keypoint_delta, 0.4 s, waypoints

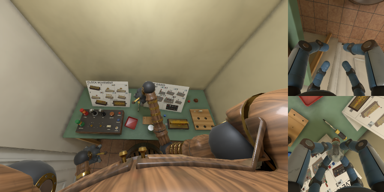R -18 744 456, -17 94 30, 9 -29 95, 38, tips 0 -28 178, 27 0 178, -1 30 178, -29 0 178. L -417 956 36, -18 98 12, 78 22 -59, 59, tips 0 40 179, 39 0 179, 0 -39 179, -39 0 179. Base. Camera 991, 0 84 54, 100 0 0

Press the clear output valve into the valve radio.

R367476490511499501472508468t500514492i475502487m501477488r524500487 L499500500504502497497500503t500500500i500500500m500500500r500500500 B500500500
